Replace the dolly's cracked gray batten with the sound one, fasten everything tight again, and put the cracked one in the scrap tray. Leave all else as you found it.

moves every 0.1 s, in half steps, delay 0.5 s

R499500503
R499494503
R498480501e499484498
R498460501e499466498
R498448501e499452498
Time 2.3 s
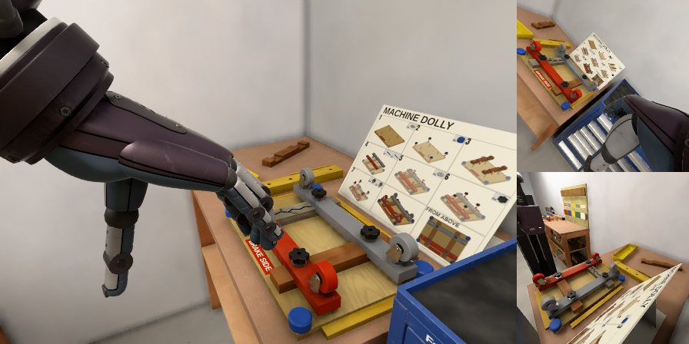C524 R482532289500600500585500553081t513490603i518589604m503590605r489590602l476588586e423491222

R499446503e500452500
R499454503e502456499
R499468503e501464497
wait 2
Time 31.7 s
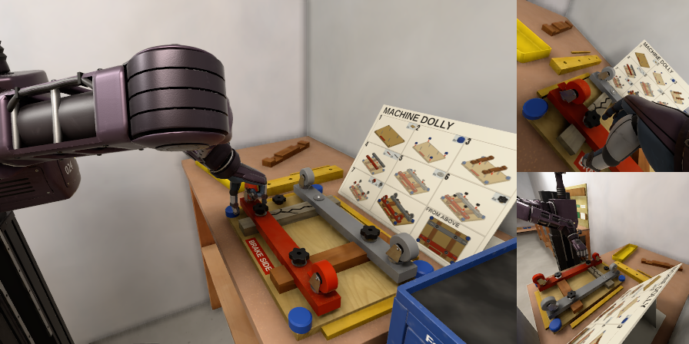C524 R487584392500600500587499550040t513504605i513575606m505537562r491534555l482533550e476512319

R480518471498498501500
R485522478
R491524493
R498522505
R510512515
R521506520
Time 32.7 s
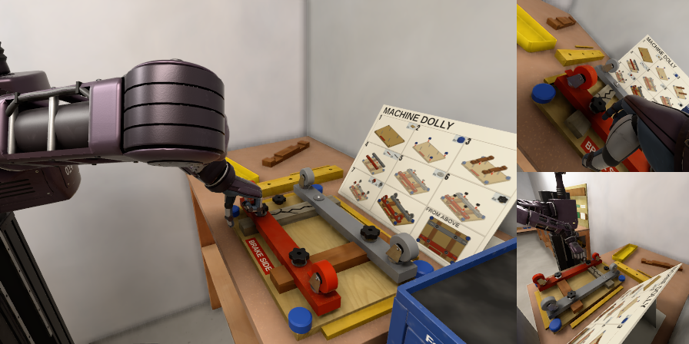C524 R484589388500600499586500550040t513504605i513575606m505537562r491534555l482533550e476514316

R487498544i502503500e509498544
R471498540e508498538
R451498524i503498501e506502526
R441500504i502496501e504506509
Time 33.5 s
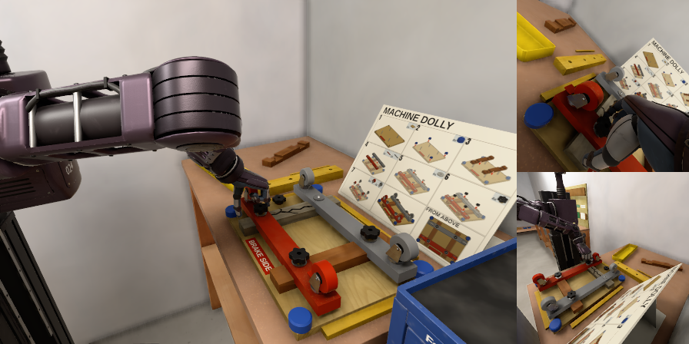C524 R486589399500600499586500550042t513504605i513579605m505537562r491534555l482533550e479515327

R568500514500502500500e499514492
R545502564i498506500e513516549
R485500577i499507500e518506572
R436498556i502505500
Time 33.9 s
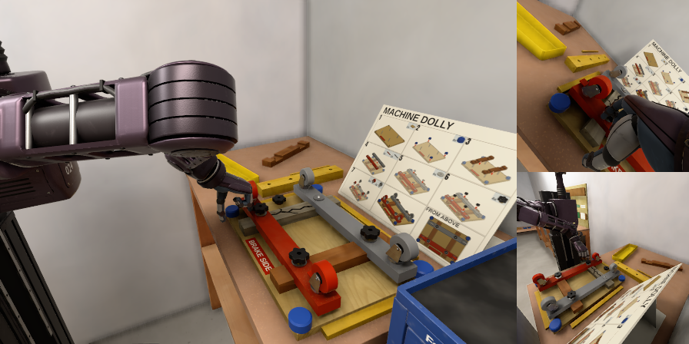C524 R478590393500600500586500551039t513504605i515574605m505537562r491534555l482533550e478516325

R424496494
R453498441i502493501
R514498428i501494500
R562500451i498494500
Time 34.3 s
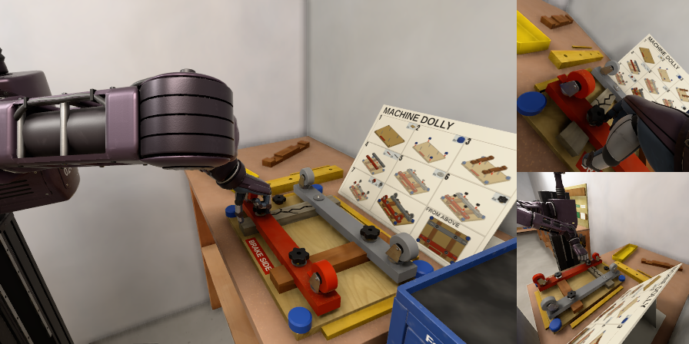C524 R489590392500600500587500549038t513504605i510571605m505537562r491534555l482533550e477517321

R570500513i498500500e500486500
R545500564i498505500e514492557
R485500577e518494579
R436498556i502503500
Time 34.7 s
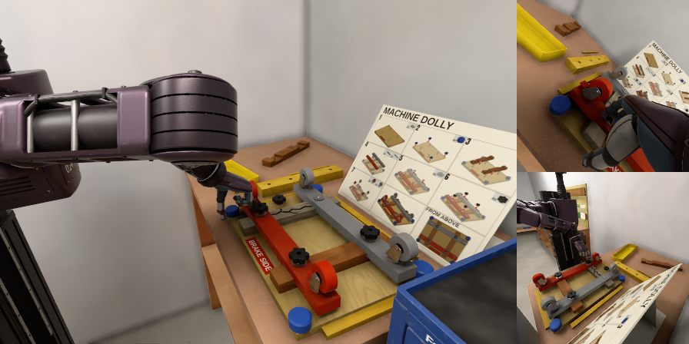C524 R478589393500600500586500551040t513504605i516575606m505537562r491534555l482533550e478518324

R426498493
R452498439i502493501
R514498428i501495500
R562500451i499496500
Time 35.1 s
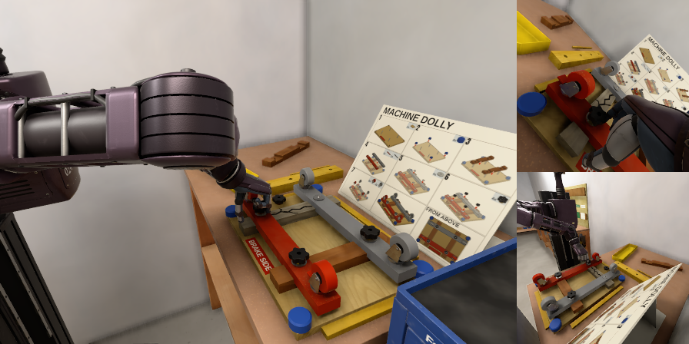C524 R489590395500600500587500549040t513504605i510575605m505537562r491534555l482533550e477517321

R570500513i498500500e500486500
R543500565i498505500e514492557
R485500577i498505500e519496574
R436498556i502504500e513502559
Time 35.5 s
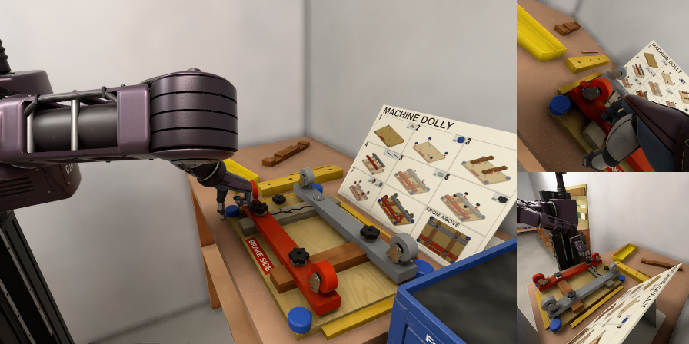C524 R478589393500600500586500550040t513504605i515574606m505537562r491534555l482533550e478518324

R426498493
R452498439i502493501
R513498426
R562500450i498494500
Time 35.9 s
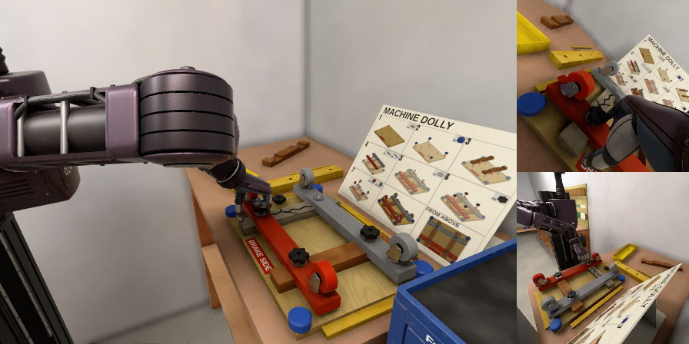C524 R489589395500600500587500549040t513504605i510575605m505537562r491534555l482533550e477516321

R572500512i498500500e500488500
R551500564e514488557
R522500567i499504500
R504498542i502504500
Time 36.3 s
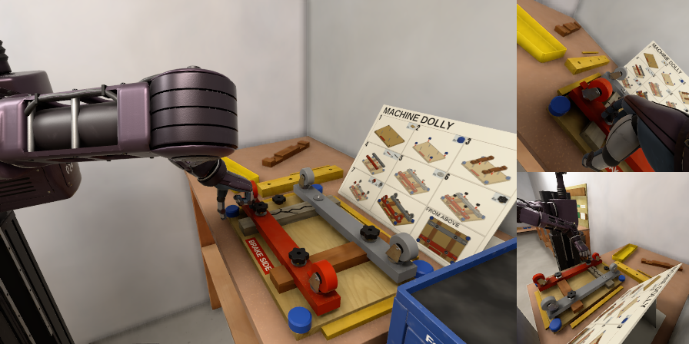C524 R479589396500600500586500551041t513504605i516578605m505537562r491534555l482533550e478517324

hold
hold
hold
hold
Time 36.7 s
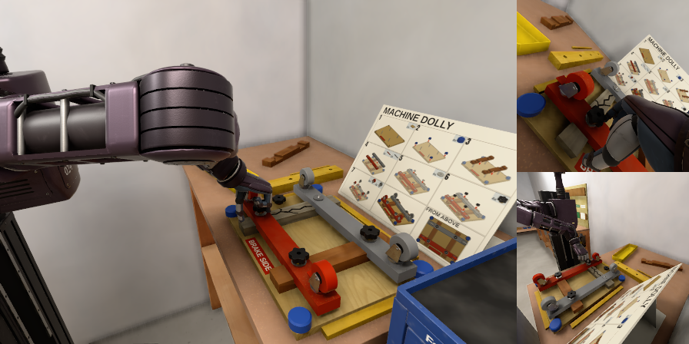C524 R490589395500600500587500550039t513504605i511573605m505537562r491534555l482533550e477516321

hold
Ri500499500
hold
hold
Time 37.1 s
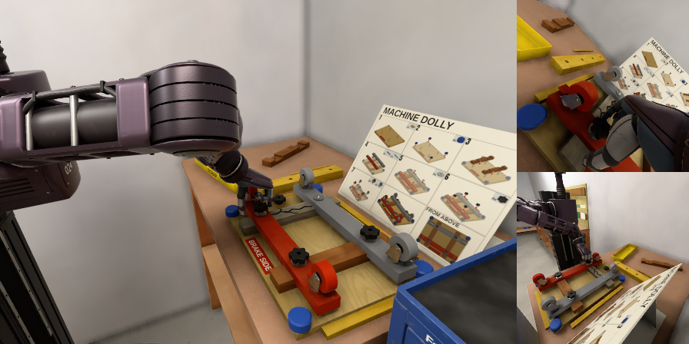C524 R490589398500600500587500550040t513504605i513575605m505537562r491534555l482533550e478516325

R461500511
R428500514
R422500484
R453500441e489504446
R512498428i499494501e482494421
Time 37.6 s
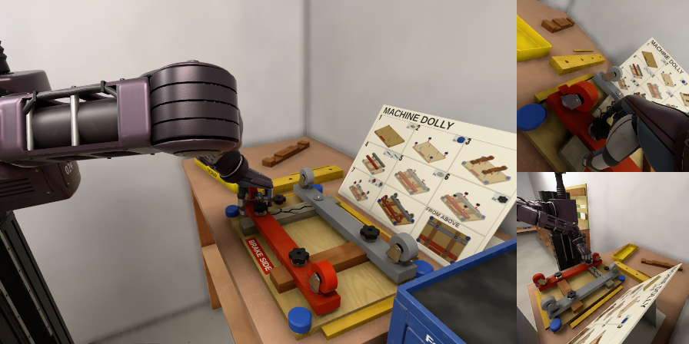C524 R490589398500600500587500550040t513504605i513574605m505537562r491534555l482533550e478516325

R562500450i497495500e483488442
R571500510e500486500
R544502562i498504499
R484500578i499505500
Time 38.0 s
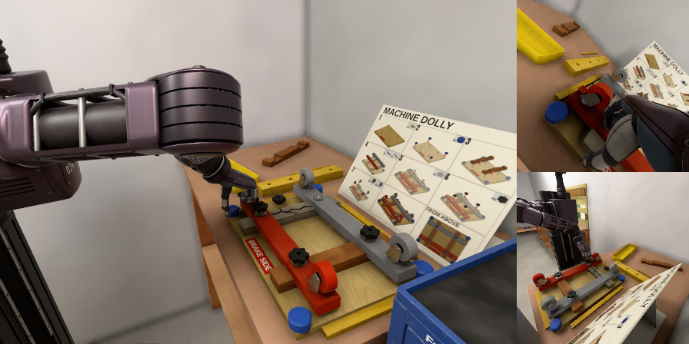C524 R479589398500600500586500550042t513504605i514578605m505537562r491534555l482533550e479517327

R433498555i502504500
R426498493
R454498439i503493501e489502444
R513498426i501495501e482492421
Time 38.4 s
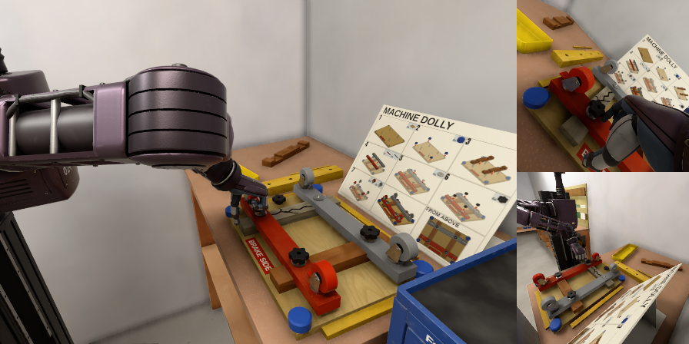C524 R488589391500600500587500550037t513504605i512569606m505537562r491534555l482533550e476516318

R562500450i498495500e483488442
R571502510i498501499e500488504
R545502564i498505499
R484500578i498504500
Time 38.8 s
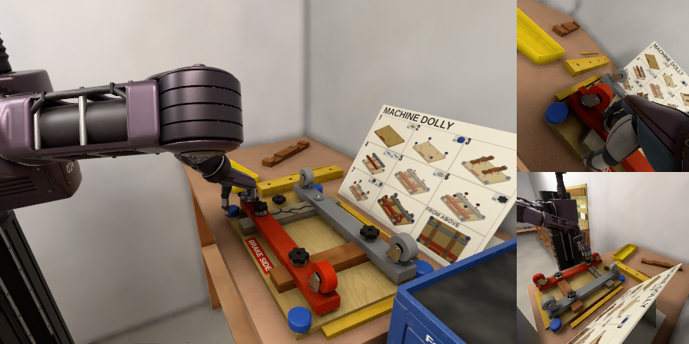C524 R479589398500600500586500550042t513504605i514579605m505537562r491534555l482533550e479517328

R435498552i500501500
R426498488
R458498437i500496501e489502446
R516500427i500497501e482492423
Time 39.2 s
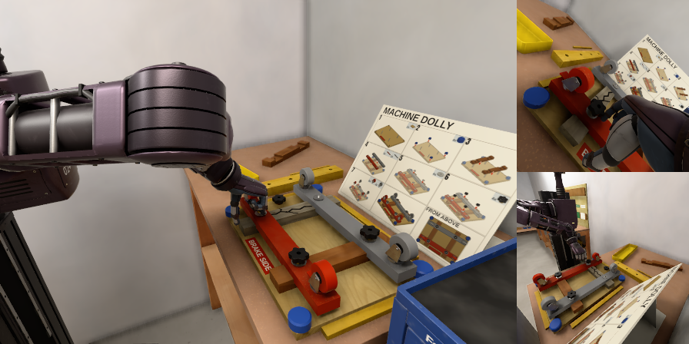C524 R488589391500600500587500550038t513504605i513571605m505537562r491534555l482533550e476515318

R561500454i499500500e483488442
R569500516e500490504
R547500565i500502499
R526494571500500500500
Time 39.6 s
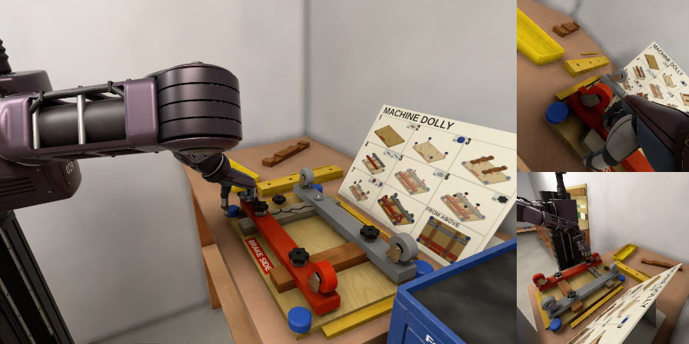C524 R479589397500600500586500550040t513504605i513575605m505537562r491534555l482533550e479516328

R516492545i501500500
R510492513
hold
R500498500
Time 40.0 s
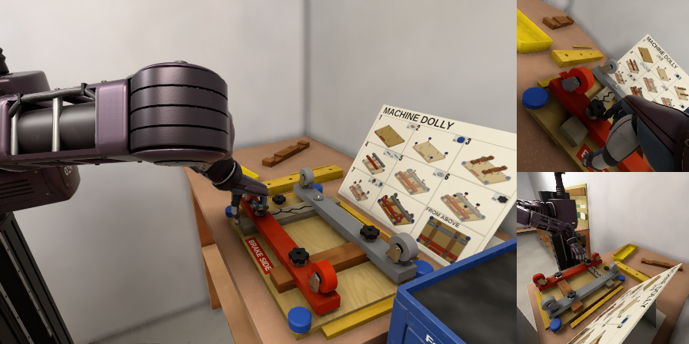C524 R488589392500600500587500550039t513504605i512573605m505537562r491534555l482533550e476515318

hold
hold
hold
hold
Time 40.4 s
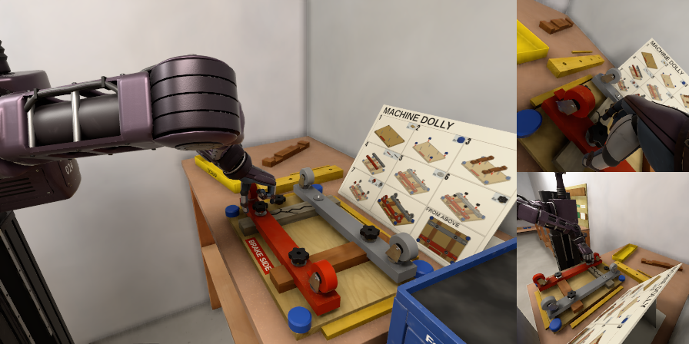C524 R491588399500600500587500550039t513504605i512574605m505537562r491534555l482533550e478514327

Rt500503500i500494500
hold
Rt500503500i500494500
Rt500503500i500495500
Rt500503500i500495500
Rt500503500i500495500
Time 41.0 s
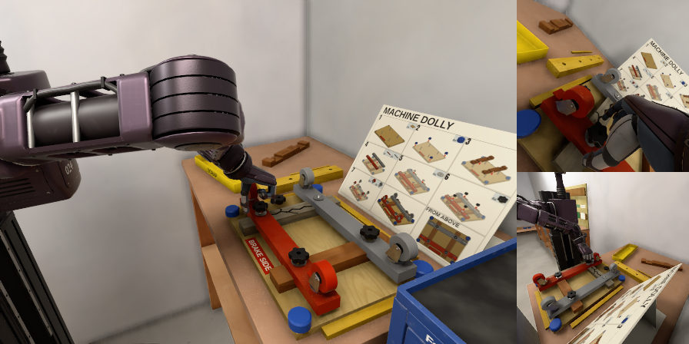C524 R492588399500600500587500550039t513504605i513574605m505537562r491534555l482533550e478514326

Rt500503500i500495500
Rt500504500i500495500
Rt500505500i500495500
Rt500505500i500501500
